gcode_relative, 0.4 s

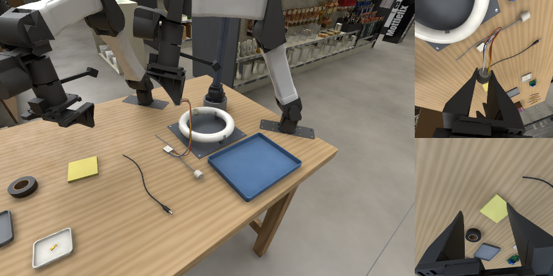R 396 -297 117, 0 -1 -100, -6 100 -1, 75. L 266 -45 165, 32 -9 -94, 92 26 29, 21. Camera 764 186 469, -75 -21 -63, -29 96 3

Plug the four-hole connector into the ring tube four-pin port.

T2 G91 G1 X-74.2 Y13.8 Z-33.3 A13.2 B10.2 C-29.2 S17.3
